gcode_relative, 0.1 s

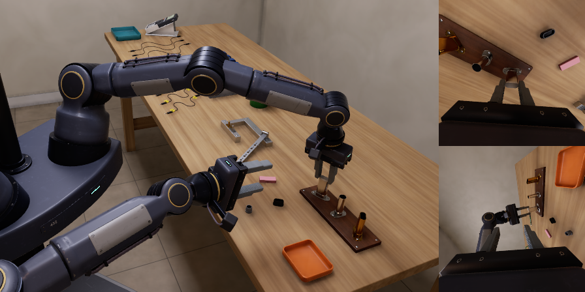R 580 142 219, 49 86 -17, -19 -8 -98, 53. L 681 404 84, 5 16 -99, -96 27 0, 29. Camera 780 -524 733, -35 77 -54, 90 44 4

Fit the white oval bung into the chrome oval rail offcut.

T1 G91 G1 X-0.6 Y0.4 Z0.3
T2 G91 G1 X0.2 Y-0.6 Z0.2 A-0.2 B0.1 C0.0 S54.5
